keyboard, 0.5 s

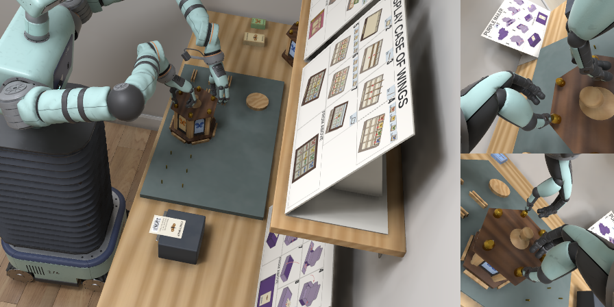R -45 1222 1248, -2 100 1, 98 2 -17, 25, tips 12 20 104, 21 58 106, 5 58 105. L 67 1222 1281, 0 100 1, -58 -1 82, 24, tips 11 -21 104, 20 -57 105, 6 -57 105. Base. Camera 2199, 7 76 65, 100 -9 0

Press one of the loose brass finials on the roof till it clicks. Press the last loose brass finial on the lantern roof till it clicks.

R> a6 r11 w1 l1 x13 thumb 0 4 0 index 0 -8 0 middle 0 -6 0 L> a4 r11 w5 x11 thumb -1 -5 0 index 0 7 0 middle 0 7 0
